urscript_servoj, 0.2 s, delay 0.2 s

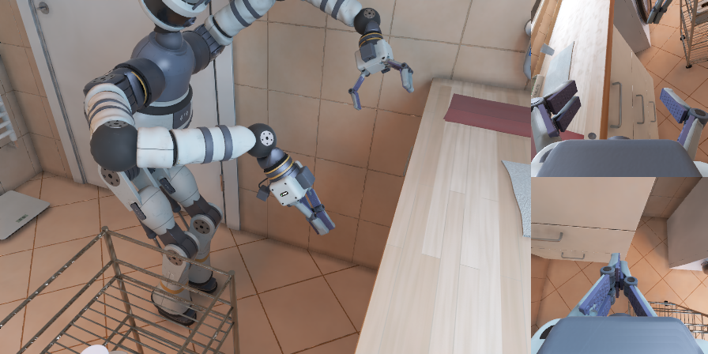R joints 127 51 72 104 -119 -58 59, 582 -244 129, 63 1 -78, 6 -100 4, 0. L joints 159 12 15 68 -141 47 53, 623 80 293, 40 -70 -59, -84 -2 -54, 120. Torso joints 365. Camera 742 -917 739, -32 75 -58, 92 40 0
servoj([2.2172, 0.8982, 1.2489, 1.8084, -2.0729, -1.0082, 1.0353]) # right
rq_move(255) # right
servoj([2.7682, 0.2122, 0.2595, 1.1791, -2.4661, 0.8245, 0.9289]) # left
rq_move(0) # left
set_torso([0.365])

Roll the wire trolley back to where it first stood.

servoj([2.2339, 1.2148, 1.2569, 1.9732, -1.9490, -1.0605, 0.9200]) # right
servoj([2.7673, 0.2124, 0.2593, 1.1806, -2.4658, 0.8218, 0.9279]) # left
